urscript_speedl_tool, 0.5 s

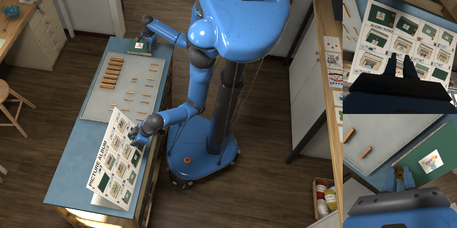R -137 1453 1452, 0 100 0, -80 0 59, 22. L -173 1300 679, -50 87 3, -7 0 -100, 22. Base. Camera 1510, 0 84 54, 100 -1 0

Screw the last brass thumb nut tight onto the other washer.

speedl(in_tool([-0.003, 0.004, 0.000, 0.00, 0.00, 2.06]), a=5) # right
rq_move(254) # right
speedl(in_tool([0.000, 0.000, 0.000, 0.00, 0.00, 0.00]), a=5) # left
rq_move(195) # left
set_base([0.000, 0.000, 0.000])
